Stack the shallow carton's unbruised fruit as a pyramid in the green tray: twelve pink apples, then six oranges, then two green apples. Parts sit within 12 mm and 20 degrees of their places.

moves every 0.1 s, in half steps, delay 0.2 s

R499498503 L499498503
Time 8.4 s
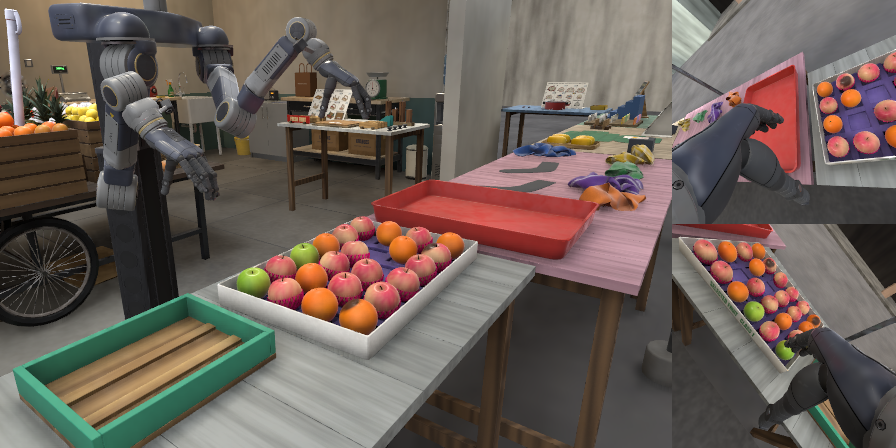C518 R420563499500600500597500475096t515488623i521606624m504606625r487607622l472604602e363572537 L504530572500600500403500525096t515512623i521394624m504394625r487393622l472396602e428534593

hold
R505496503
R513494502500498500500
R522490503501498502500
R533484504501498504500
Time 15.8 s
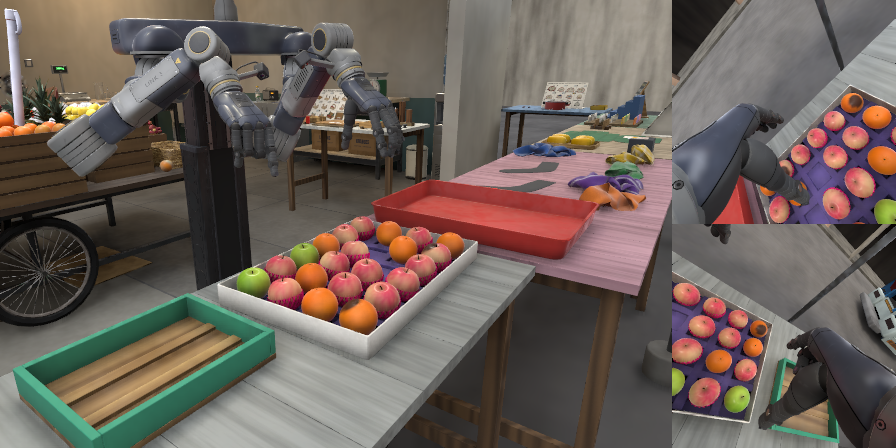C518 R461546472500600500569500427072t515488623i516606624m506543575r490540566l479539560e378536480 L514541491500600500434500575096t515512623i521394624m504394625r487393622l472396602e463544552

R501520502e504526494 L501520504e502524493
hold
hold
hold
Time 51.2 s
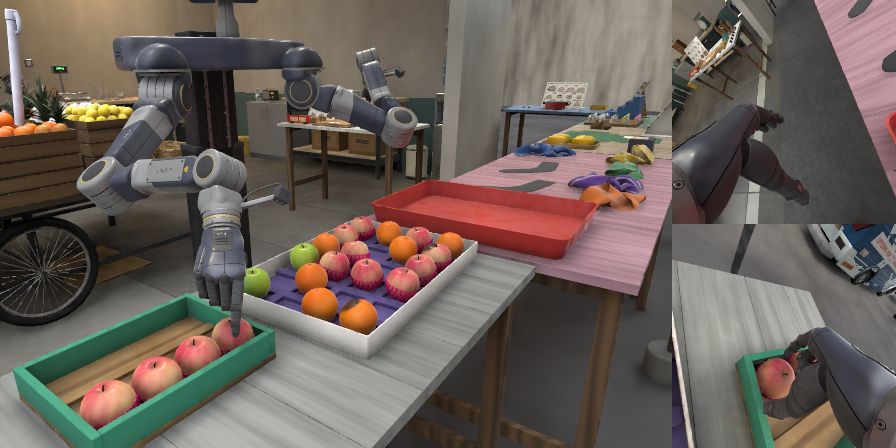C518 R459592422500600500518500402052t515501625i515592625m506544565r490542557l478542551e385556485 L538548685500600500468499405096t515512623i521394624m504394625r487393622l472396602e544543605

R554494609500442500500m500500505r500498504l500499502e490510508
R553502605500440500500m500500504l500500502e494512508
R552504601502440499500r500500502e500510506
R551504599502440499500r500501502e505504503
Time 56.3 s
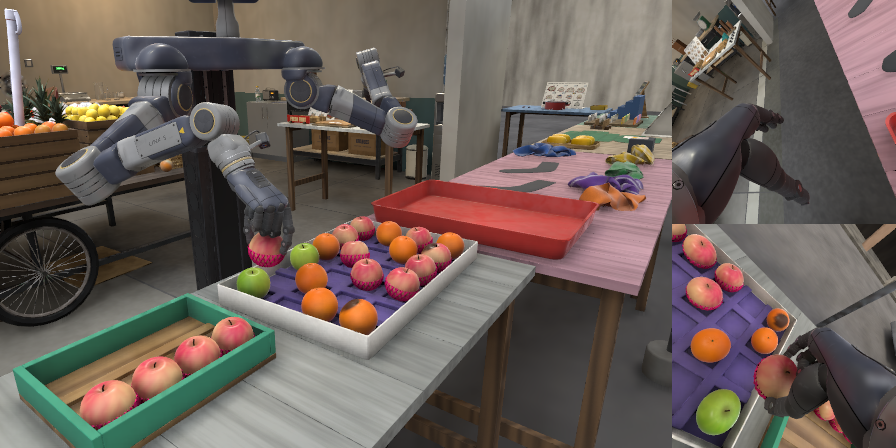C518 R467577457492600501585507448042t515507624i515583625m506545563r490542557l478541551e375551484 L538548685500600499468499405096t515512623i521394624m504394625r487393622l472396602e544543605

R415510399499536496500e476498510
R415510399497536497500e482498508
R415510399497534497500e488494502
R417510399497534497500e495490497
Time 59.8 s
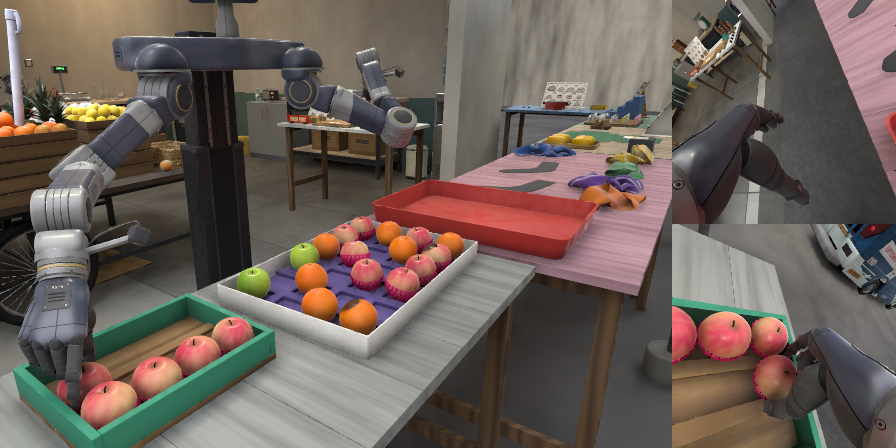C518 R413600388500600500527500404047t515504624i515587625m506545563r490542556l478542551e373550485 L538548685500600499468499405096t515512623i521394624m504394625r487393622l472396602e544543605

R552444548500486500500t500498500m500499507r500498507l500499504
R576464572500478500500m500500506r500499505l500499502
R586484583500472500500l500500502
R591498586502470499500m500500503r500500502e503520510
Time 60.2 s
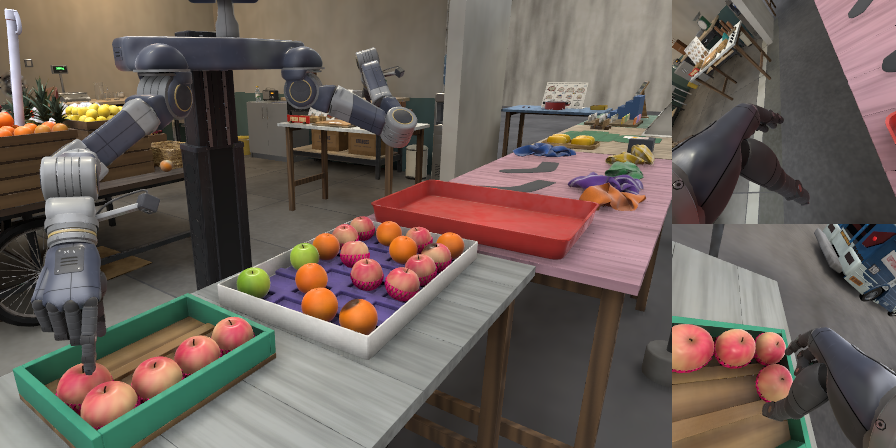C518 R419588394500600500533500406053t515500624i514594625m506543570r490541560l478539554e369547485 L538548685500600500468500405096t515512623i521394624m504394625r487393622l472396602e544543605

R591504586502468499500r500500502l501500502e508516506
R591504586502466499500m500500501r500500502e513514502
R591504586500464500500l500500502e519514500
R594504587500462500500l500500502e524512496
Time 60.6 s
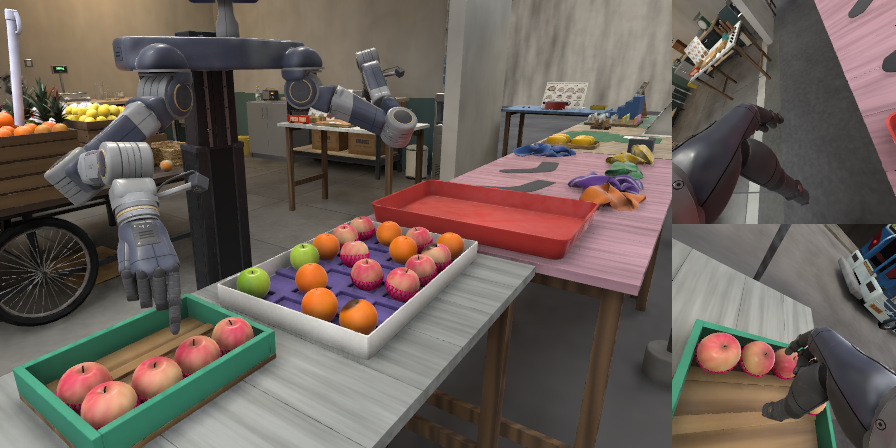C518 R438587412500600500553500415054t515500624i514594625m506543574r490540564l478539557e369552487 L538548685500600500468500405096t515512623i521394624m504394625r487393622l472396602e544543605

R591502586502462499500e529508493
R591502586502462499500e535504491
R590502584500462500500e539502490
R590504584500462500500e544502488
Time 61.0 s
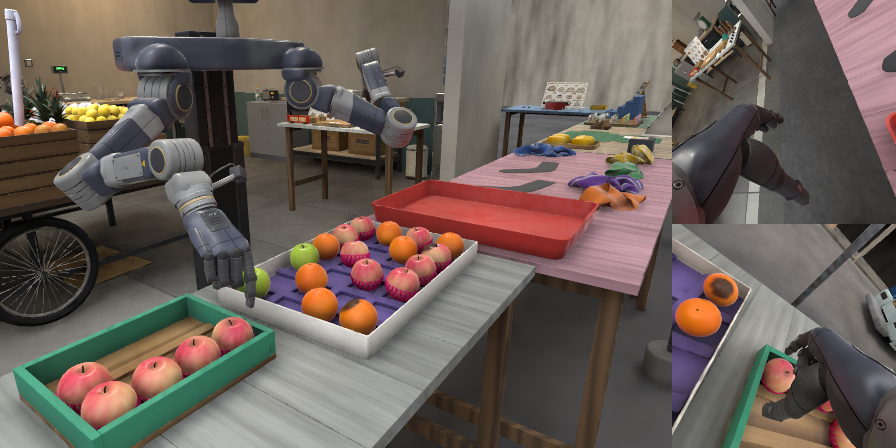C518 R456587429500600499572500430054t515500624i514594625m506543574r490540566l478539559e374555487 L538548685500600499468499405096t515512623i521394624m504394625r487393622l472396602e544543605

R591504586502462499500e550500486
R590502584501464497500e554496486
R590502584499466498500
R589502585500468500500
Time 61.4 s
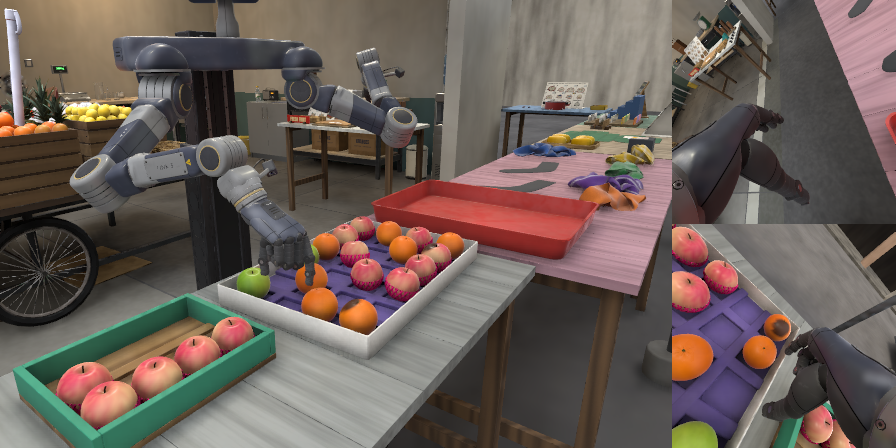C518 R479589450499600500590501457054t515500624i514594625m506543574r490540566l479539559e383555484 L538548685500600499468499405096t515512623i521394624m504394625r487393622l472396602e544543605

R589502585500470500500
R588502583499474498500e574488495
R577502574499478498500
R562500560500484500500
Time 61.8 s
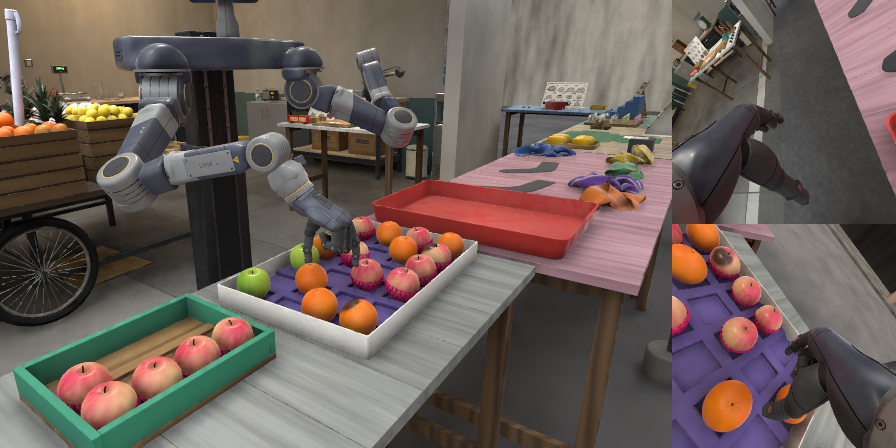C518 R499589468499600500598501481054t515500624i514594625m506543574r490540566l479539559e398554482 L538548685500600499468499405096t515512623i521394624m504394625r487393622l472396602e544543605

R541500541502492499500
R525500525
R510500511499500498500
hold
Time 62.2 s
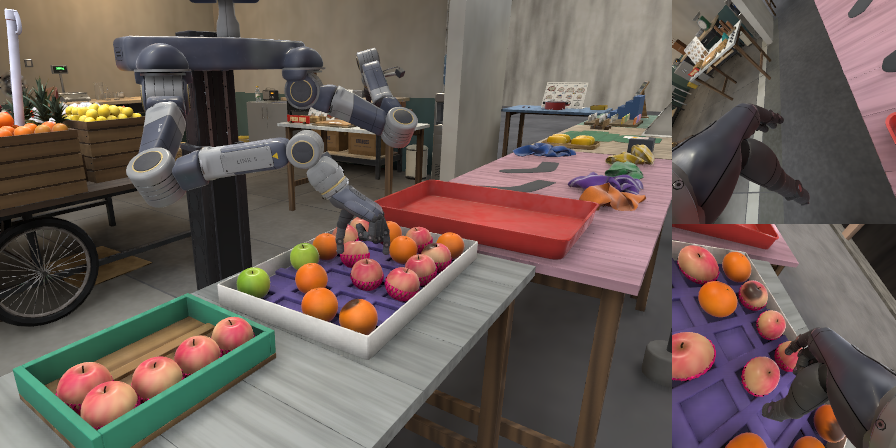C518 R513590482499600500600501493054t515500624i514594625m506543574r490540566l479539559e411552483 L538548685500600499468499405096t515512623i521394624m504394625r487393622l472396602e544543605

hold
hold
hold
hold
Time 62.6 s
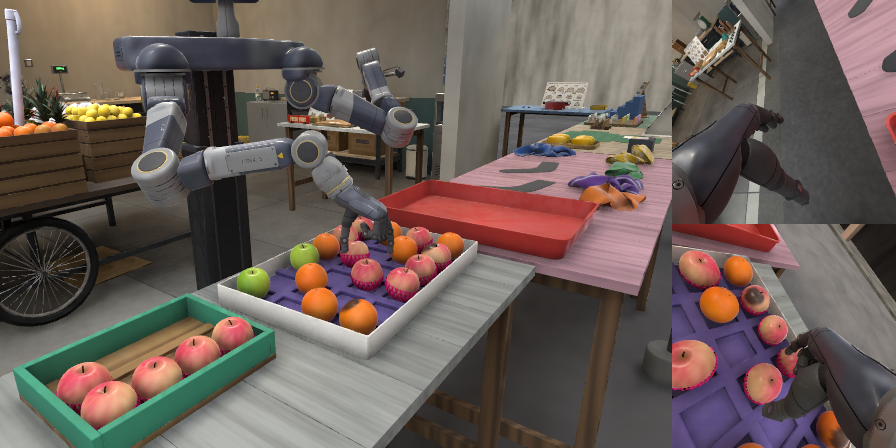C518 R515590483500600500600500493054t515500624i514594625m506543574r490540566l479539559e412552483 L538548685500600499468499405096t515512623i521394624m504394625r487393622l472396602e544543605

R495498497
hold
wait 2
R496510501t500502500i500498500
R496524501t500509501i501491501m500500498r500500499l500500499
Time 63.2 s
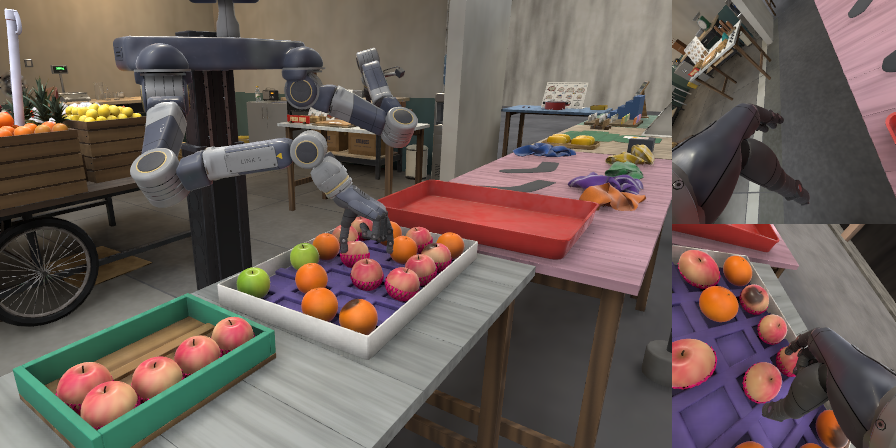C518 R515590483500600500600500493054t515500624i514594625m506543574r490540566l479539559e412552483 L538548685500600499468499405096t515512623i521394624m504394625r487393622l472396602e544543605

R498542501t500503500i500497500m500500499r499500500l501500500
R498552501t501510500i501491500m500500498r500500498l500500499e497518509
R498546501t500497499i500504499m500500501r500500501l500500501e498512507
R498528501t500501500i500499500
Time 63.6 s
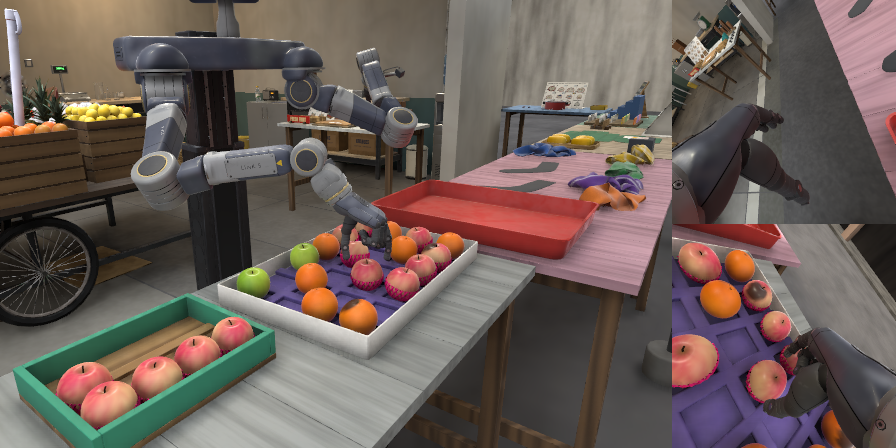C518 R515595483500600500600500493045t515505625i515588626m506543573r490540565l479539559e411554484 L538548685500600499468499405096t515512623i521394624m504394625r487393622l472396602e544543605

R496514501i500492500
Rt500499500i500488500
Rt499500500i500501500
Rt500510500i500498500m500500499r500500499l501500499
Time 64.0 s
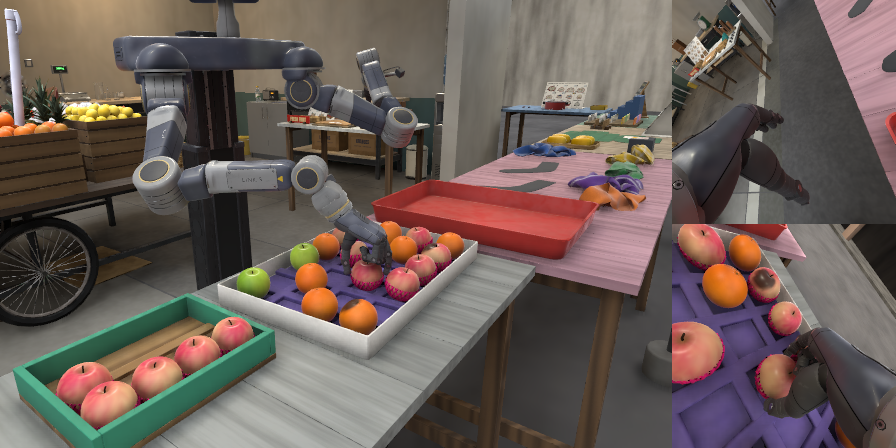C518 R515602483500600500600500493044t515506625i515586626m506543574r490540566l478539559e411556486 L538548685500600499468499405096t515512623i521394624m504394625r487393622l472396602e544543605

Rt501519499i501491499m500500497r500500497l501500497
R498496501t501521499i501483499
R497486499t501517499i502482499m500500497r500500497
R494470496t501519498i502479498m500500497r500500497l500500498
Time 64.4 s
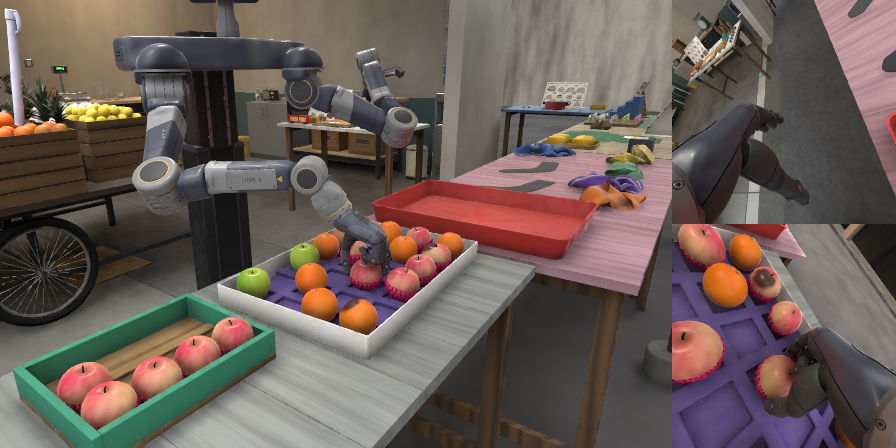C518 R514603483500600500600500493042t515507625i515585626m506543573r490540565l479539558e411557486 L538548685500600499468499405096t515512623i521394624m504394625r487393622l472396602e544543605

R480448485499504498500m500500497l500500498
R464432472500510500500m500500497r500500497l501501498
R440428450500520500500m500500497r500500497l501501498
R420438434502528499500e438482482
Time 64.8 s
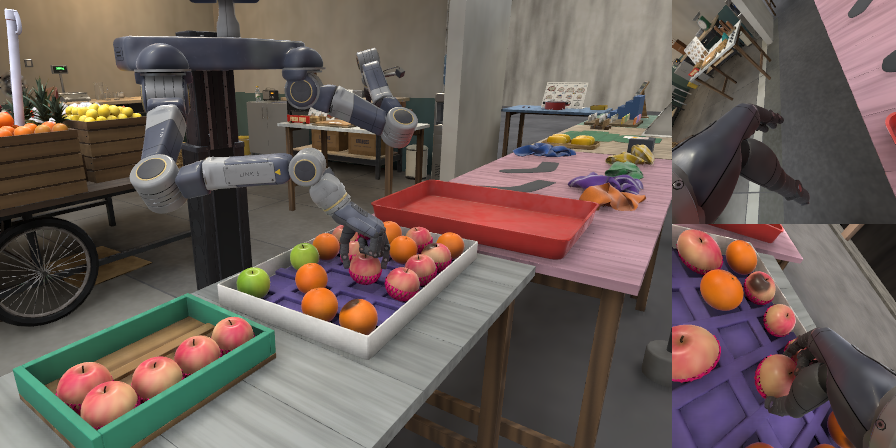C518 R513597481500600500600500492041t515509625i516584626m506543569r490540561l479540555e409555484 L538548685500600499468499405096t515512623i521394624m504394625r487393622l472396602e544543605

R408454423502534499500m500500497r500501497l500500498e429486489
R404466418500538500500e430494498
R404476418500542500500e434500505
R402482418501542502500m500501498r499501499l500501499e439500507
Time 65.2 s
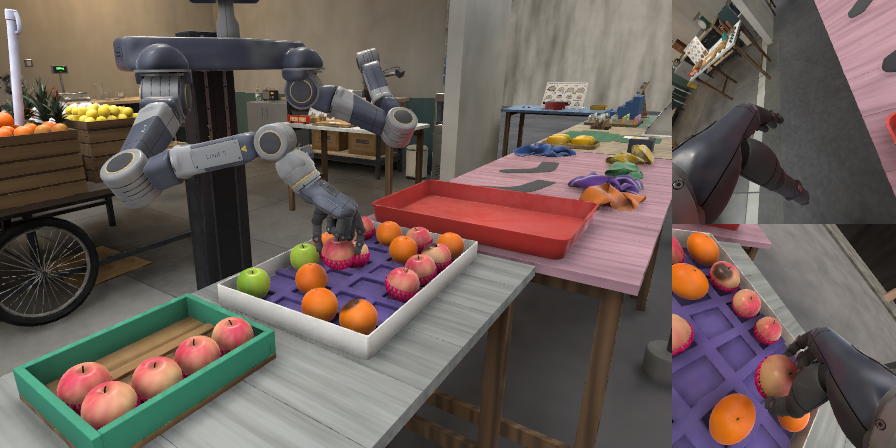C518 R497584468501600500596500473041t515508624i516584626m506543566r490540558l479540553e396552481 L538548685500600499468499405096t515512623i521394624m504394625r487393622l472396602e544543605

R401488416501544502500e444500510
R401490416500546500500e449500512
R401492416500546500500m500501500r500501499l500501499e456498512
R401492416499546503500e463496510
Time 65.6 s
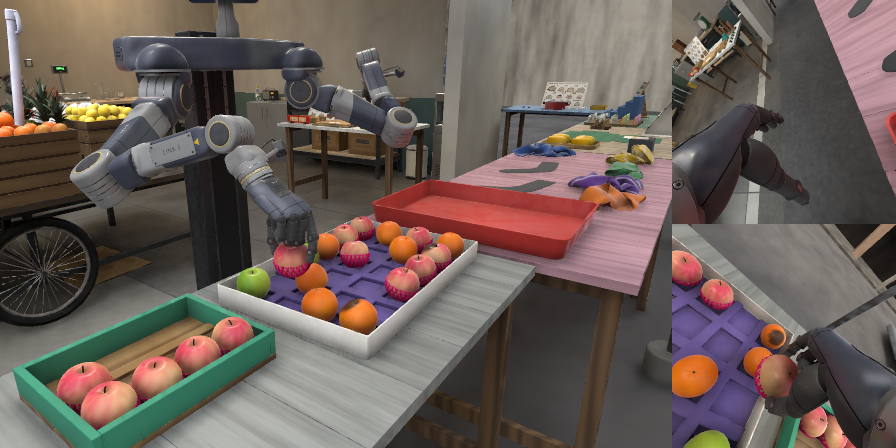C518 R476580449500600500582500443041t515508624i516584626m506544563r490542557l479541552e382552483 L538548685500600499468499405096t515512623i521394624m504394625r487393622l472396602e544543605

R402494418499546503500e469496508
R402496418500546500500e473494507
R401504416500544500500e477492506
R404510418498540501500e482494504
